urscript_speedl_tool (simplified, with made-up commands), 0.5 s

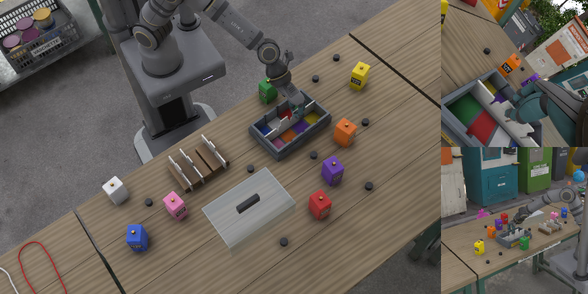R 104 1218 843, -1 100 -6, 63 -4 -77, 0, tips 13 33 104, 20 45 105, 5 45 105. Base. Camera 1285, -9 85 51, 99 10 0

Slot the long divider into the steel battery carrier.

speedl(in_tool([0.000, -0.001, 0.002, 0.00, 0.00, 0.00]), a=5)
rq_move(239)
set_thumb([-0.002, -0.023, 0.007])
set_index([0.002, 0.014, 0.004])
set_middle([0.001, 0.015, 0.005])
set_base([0.000, 0.000, 0.000])
